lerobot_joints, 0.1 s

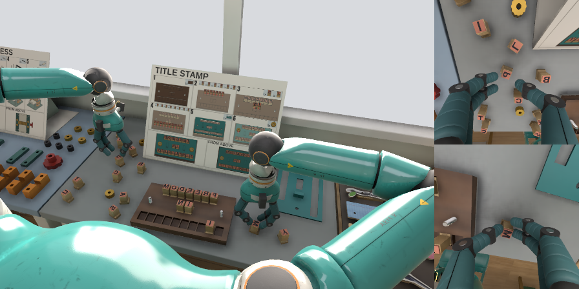R joints 110 77 -75 131 -84 84 -26, 398 -182 834, -1 0 -100, 27 -96 0, 12, tips 0 -14 144, 12 14 145, -12 15 146. L joints 128 81 -97 103 -76 79 -47, 522 273 863, 0 1 -100, -7 -100 -1, 28, tips 0 23 145, 12 -22 147, -12 -22 147. Torso joints 354. Base. Camera -77 -196 1451, 76 19 -63, 25 -97 1
{"right_j1.pos": 109.9, "right_j2.pos": 77.1, "right_j3.pos": -74.5, "right_j4.pos": 131.2, "right_j5.pos": -84.4, "right_j6.pos": 84.3, "right_j7.pos": -26.4, "right_grip.pos": 9, "right_thumb_x.pos": 0.0, "right_thumb_y.pos": -14.1, "right_thumb_z.pos": 143.6, "right_index_x.pos": 11.5, "right_index_y.pos": 14.2, "right_index_z.pos": 144.7, "right_middle_x.pos": -11.5, "right_middle_y.pos": 15.2, "right_middle_z.pos": 145.7, "left_j1.pos": 127.5, "left_j2.pos": 80.7, "left_j3.pos": -97.5, "left_j4.pos": 103.3, "left_j5.pos": -75.7, "left_j6.pos": 79.0, "left_j7.pos": -47.0, "left_grip.pos": 22, "left_thumb_x.pos": 0.0, "left_thumb_y.pos": 22.9, "left_thumb_z.pos": 145.1, "left_index_x.pos": 11.5, "left_index_y.pos": -22.1, "left_index_z.pos": 146.6, "left_middle_x.pos": -11.5, "left_middle_y.pos": -21.8, "left_middle_z.pos": 146.7, "t1.pos": 354.4, "forward.pos": 0.0, "left.pos": 0.0, "turn_left.pos": 0.0}

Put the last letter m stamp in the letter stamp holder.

{"right_j1.pos": 109.9, "right_j2.pos": 77.1, "right_j3.pos": -74.5, "right_j4.pos": 131.2, "right_j5.pos": -84.4, "right_j6.pos": 84.3, "right_j7.pos": -26.4, "right_grip.pos": 0, "right_thumb_x.pos": 0.0, "right_thumb_y.pos": -3.3, "right_thumb_z.pos": 139.4, "right_index_x.pos": 11.5, "right_index_y.pos": 5.7, "right_index_z.pos": 142.5, "right_middle_x.pos": -11.5, "right_middle_y.pos": 4.5, "right_middle_z.pos": 142.4, "left_j1.pos": 127.5, "left_j2.pos": 80.7, "left_j3.pos": -97.5, "left_j4.pos": 103.3, "left_j5.pos": -75.7, "left_j6.pos": 79.0, "left_j7.pos": -47.0, "left_grip.pos": 22, "left_thumb_x.pos": 0.0, "left_thumb_y.pos": 23.0, "left_thumb_z.pos": 145.1, "left_index_x.pos": 11.5, "left_index_y.pos": -22.2, "left_index_z.pos": 146.6, "left_middle_x.pos": -11.5, "left_middle_y.pos": -22.4, "left_middle_z.pos": 146.7, "t1.pos": 354.4, "forward.pos": -0.1, "left.pos": 0.2, "turn_left.pos": 0.0}
